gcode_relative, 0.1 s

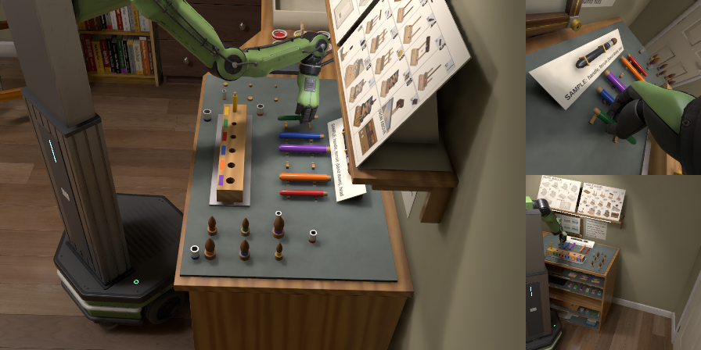R 460 -421 880, -2 23 -97, -64 -75 -17, 9, tips 15 34 125, 24 59 125, 7 58 125, -10 42 57. Base. Camera -595 -1321 1972, 50 51 -70, 74 -68 4

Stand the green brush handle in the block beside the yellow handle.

G91 G1 X-6.9 Y0.1 Z2.7 A-0.1 B-0.2 C3.9 S0.0
